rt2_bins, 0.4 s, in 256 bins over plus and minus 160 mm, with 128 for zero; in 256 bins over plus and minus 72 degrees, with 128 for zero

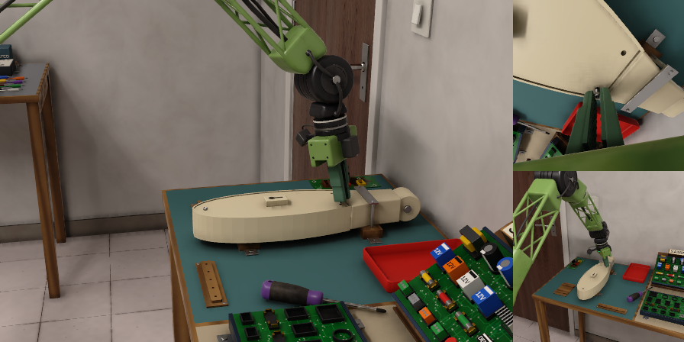R 983 -68 875, 15 -16 -98, 70 71 0, 8. Base. Camera 583 -1248 1414, 18 92 -36, 98 -19 0

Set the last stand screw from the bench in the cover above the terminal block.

0 128 128 125 128 127 128 241 128 128 128
